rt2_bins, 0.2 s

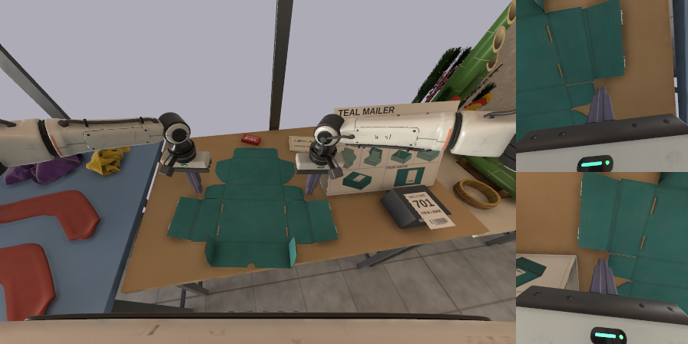R 492 -182 28, 0 -3 -100, 2 100 -3, 0. L 499 214 28, 0 3 -100, 2 100 3, 0. Base. Head 0 50. Camera 147 0 541, 64 0 -77, 0 -100 0

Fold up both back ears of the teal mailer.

0 129 128 120 128 128 128 255 128 128 121 128 128 128 255 128 128 128 128 128
